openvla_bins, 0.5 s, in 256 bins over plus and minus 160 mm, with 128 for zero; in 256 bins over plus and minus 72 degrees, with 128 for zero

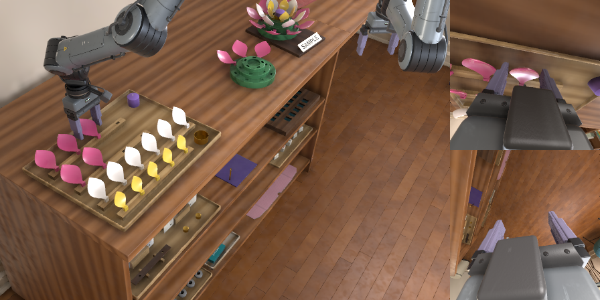R 480 -320 1688, -6 73 69, 99 -5 14, 94. L -400 -65 1545, 2 76 65, 53 -56 64, 67. Base. Camera 1071, 6 -73 -69

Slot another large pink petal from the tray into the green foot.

128 128 128 128 128 128 255 128 128 128 128 128 128 128 128 128 128
